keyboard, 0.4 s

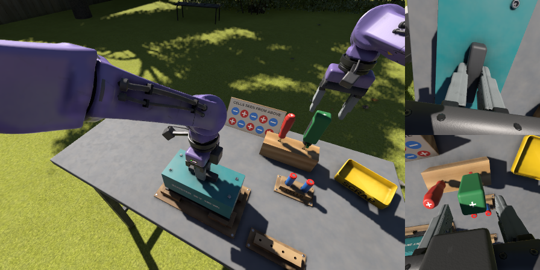R 367 326 424, -1 100 -1, 89 0 -45, 66. L 2 440 287, 0 100 0, 45 0 89, 19. Base. Head 3 45. Camera 571, 0 71 70, 100 0 0

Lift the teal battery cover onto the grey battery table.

R> a18 r10 s7 q7 z28 L> r30 x19
